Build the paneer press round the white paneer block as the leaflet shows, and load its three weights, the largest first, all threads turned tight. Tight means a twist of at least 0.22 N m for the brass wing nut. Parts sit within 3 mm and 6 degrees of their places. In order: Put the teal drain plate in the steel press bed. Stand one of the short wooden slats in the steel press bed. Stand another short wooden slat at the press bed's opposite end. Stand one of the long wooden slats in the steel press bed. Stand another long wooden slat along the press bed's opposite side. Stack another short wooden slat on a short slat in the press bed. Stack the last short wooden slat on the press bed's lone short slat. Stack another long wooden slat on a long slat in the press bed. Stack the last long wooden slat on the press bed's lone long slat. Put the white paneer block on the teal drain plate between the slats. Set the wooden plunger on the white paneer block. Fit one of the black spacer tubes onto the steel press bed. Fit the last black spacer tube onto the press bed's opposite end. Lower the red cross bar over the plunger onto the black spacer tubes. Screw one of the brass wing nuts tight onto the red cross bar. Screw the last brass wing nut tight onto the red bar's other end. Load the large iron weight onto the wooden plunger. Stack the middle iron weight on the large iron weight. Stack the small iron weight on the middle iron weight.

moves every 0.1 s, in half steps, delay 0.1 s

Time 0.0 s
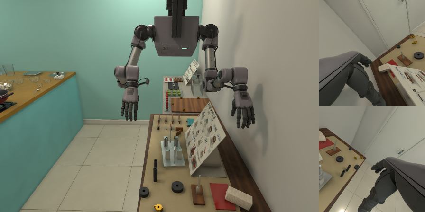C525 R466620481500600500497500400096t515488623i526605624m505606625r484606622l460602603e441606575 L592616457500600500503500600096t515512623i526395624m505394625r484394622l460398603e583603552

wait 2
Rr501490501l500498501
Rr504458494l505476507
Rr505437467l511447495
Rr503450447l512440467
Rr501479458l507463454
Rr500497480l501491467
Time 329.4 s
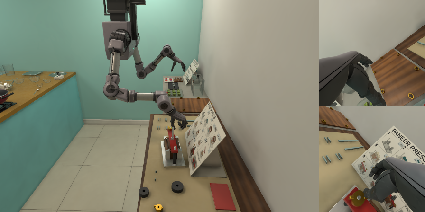C525 R527665519500600500594500533035t516526624i523576625m505576625r489540566l473538559e426602523 L544616698500600500400500506096t515512623i526395624m505394625r484394622l460398603e459621693

R447506514500494500500t497491500
R462506538t500489501
R483504552501496501500t504491501
R512502549501496501500t505497501
R533500538500496500500t506501500
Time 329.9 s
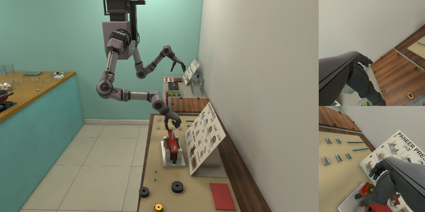C525 R520666527499600500593501537051t512511624i523576625m505576625r489540566l473538559e420603525 L543616698500600500400500506096t515512623i526395624m505394625r484394622l460398603e459621693

R545500516500496500500t505504500
R548500493501494499500t503508500
R535498467t499509500
R514498451500494500500t496508500
R486500450499494501500t495503500
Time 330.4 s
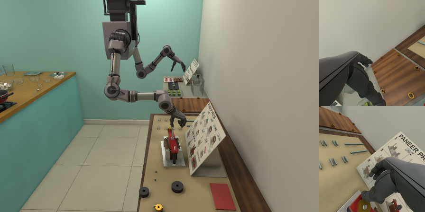C525 R529666526500600501592500540042t521519624i523576625m505576625r489540566l473538559e428607528 L543616698500600500400500506096t515512623i526395624m505394625r484394622l460398603e459621693

R466502461499494501500t494498500
R450504484t495495500
R447504508500496500500t497491500
R459504533500494500500t500490501
R476504547t503493501
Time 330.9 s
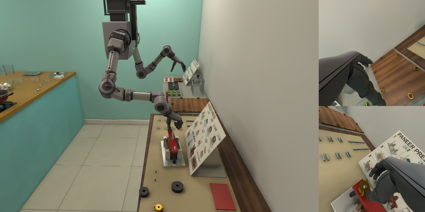C525 R521666520500600499590501545043t510518624i523576625m505576625r489540566l473538559e423599520 L543616697500600500400500506096t515512623i526395624m505394625r484394622l460398603e459621693

R492502535503498500500t505498501
R495500513
R492500483t505503500
R487500468t504504500
R491500473t501504500
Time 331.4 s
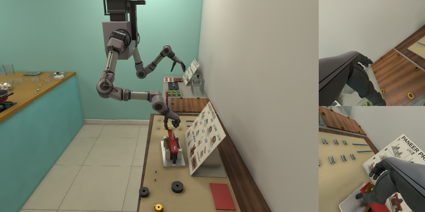C525 R517666523500600500589500546047t516515625i523576625m505576625r489540566l473538559e419597519 L543616698500600500400500506096t515512623i526395624m505394625r484394622l460398603e459621693

R496500487
Rt499502500
hold
Rt499502500i500499501m500499501
Rt499505500i500496501m500495501
Rt500508500i499493500m500492500
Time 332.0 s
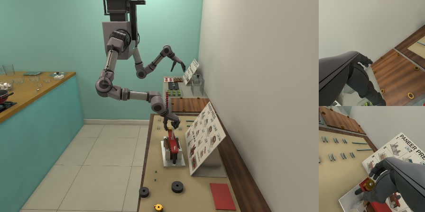C525 R517666521500600500589500546043t515518625i523576625m505576625r489540566l473538559e419596517 L543616698500600500400500506096t515512623i526395624m505394625r484394622l460398603e459621693

Rt500510500i499490500m500490500
Rt500505500i499494500m500494500
Rt500500499i500495500m500494500
Rt501506498i500498499m500497498
Rt501517496i499493498m500493497r500500498l500500498
Rt502525492i499490496m500491495r500500497
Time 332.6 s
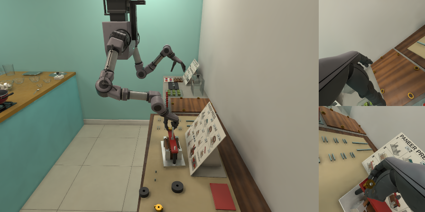C525 R517666521500600500589500546025t515525624i522565625m505565626r489540566l473538559e419596517 L543616698500600500400500506096t515512623i526395624m505394625r484394622l460398603e459621693

Rt502526491i499489496m500489495r500500497l500500497
R501498501500504500500t502522493i499490497m500490496r500500497
R501498501500528500500t502520494r500500497l500500498
R503498500500556500500t502518495i499492498m500491497r500500497l500500498
R503500500499570499500t502517495m500492497r500500497l500500498
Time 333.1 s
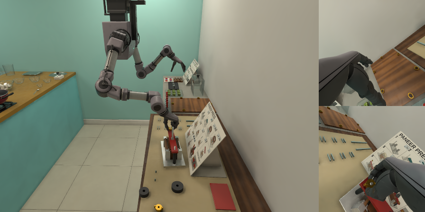C525 R517666521499600500592501539021t514528624i522564625m505565625r489540561l473538556e418597519 L543616698500600500400500506096t515512623i526395624m505394625r484394622l460398603e459621693

R503500500499572499500t503519495m500491497r500501497l500501498
R503498500499572499500t503520494i499491497r500501497l500501498
R503500500499574501500t504522493m500490496l500501498
R504500499499572501500t504520493r500501499l500501498
R503500497499574501500t504519494r500501499
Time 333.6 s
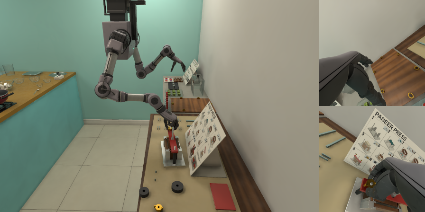C525 R517666521499600501595501470021t513528624i522564625m505565625r488541557l473539552e414610538 L543616698500600500400500506096t515512623i526395624m505394625r484394622l460398603e459621693

R503500497497574500500i499492498m500491497r500501499l500501499
R503500497497574500500
R500498497497574500500t506521494r500501500
R500500497499570501500
R500500497499546501500
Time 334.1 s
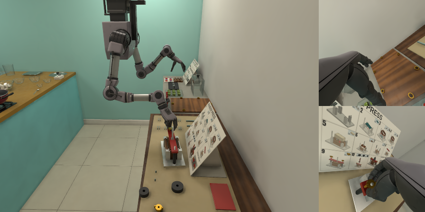C525 R518666521500600500558500419022t512528624i522564625m505565626r488543556l472540551e423619556 L543616698500600500400500506096t515512623i526395624m505394625r484394622l460398603e459621693

Rt508519495i499493498
Rt509519495i499494498
Rm500491496
R497500497500506500500t510518495i499495498
R497500497500524500500
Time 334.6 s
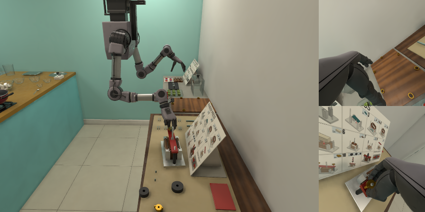C525 R518666521500600500547500412022t512527624i522563625m505565625r488543556l472540551e425620558 L543616698500600500400500506096t515512623i526395624m505394625r484394622l460398603e459621693

R499500496501542501500t509519495
R500500497500554503500t509521494i499493498m500491496
R496500496499552501500t506521494i499493498m500489496
R494500497499534501500t507522493
Rm500488495
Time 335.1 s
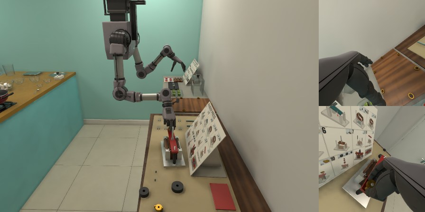C525 R518666521500600500516500401022t514527624i522563624m505566625r488543556l472540551e433621563 L544616698500600500400500506096t515512623i526395624m505394625r484394622l460398603e459621693

hold
Rm500489495
Rt507516496i499495499m500491497
Rt502506499i500498500m500497499
R494498497t500499500i500501500m500500501
Rm500501500
R493494498t501500500i500501500
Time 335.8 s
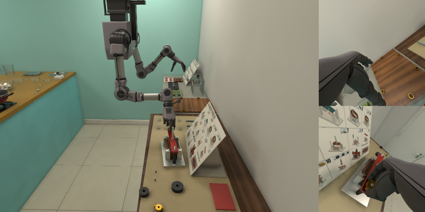C525 R518666521500600500510500400026t512525625i522564625m505568626r488543556l472540551e435621563 L544616698500600500400500506096t515512623i526395624m505394625r484394622l460398603e459621693

R494482500t501500500i500501500m500501499
R494470497t500498500i500503500m500502499
R485466487500502500500t501495499i501507500m500504498r500499503l500499502
R470470473t501492499i501511500m500508499r500499505l500499504
R446494454500504500500t501494500m500506500r500499505l500499504
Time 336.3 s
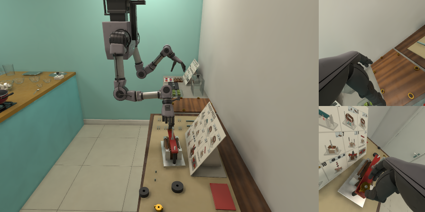C525 R516660519500600500508500400035t514521624i522569625m505573625r488542558l472539552e434621561 L543616698500600500400500506096t515512623i526395624m505394625r484394622l460398603e459620693

R433516440501506501500i501506500r500499505l500499505
R440526424501508501500r500499504l500499504
R458528411500508500500t501500500r500498504l500499504
R483526406500508500500
R502522414500508500500
